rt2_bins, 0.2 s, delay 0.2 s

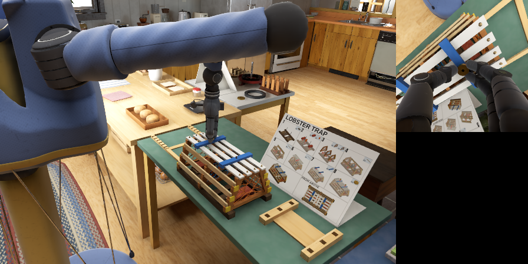R 596 -99 981, 2 2 -100, 49 87 2, 17, tips 0 -21 176, 15 18 177, -15 19 177. Camera 96 -1127 1575, 35 82 -45, 92 -39 1

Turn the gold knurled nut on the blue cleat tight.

0 128 129 128 128 128 76 251 128 123 130 128 131 129 128 132 130
